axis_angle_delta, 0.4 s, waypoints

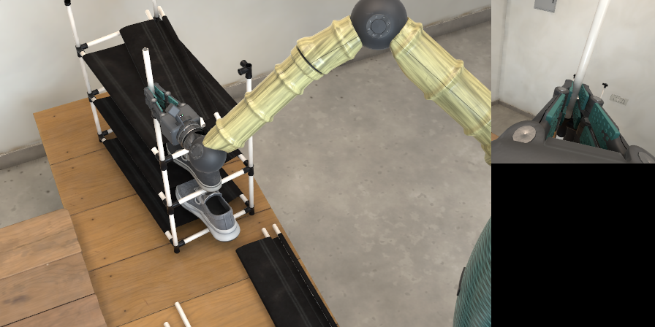R 1004 -182 675, 85 -53 4, -53 -85 0, 13. Camera 288 923 1872, 26 -61 -75, -93 -37 -2

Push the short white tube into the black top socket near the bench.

position: 0.0 0.0 -0.6; rotation: 0.04 -0.12 -0.99 0.5; gripper: 0.0
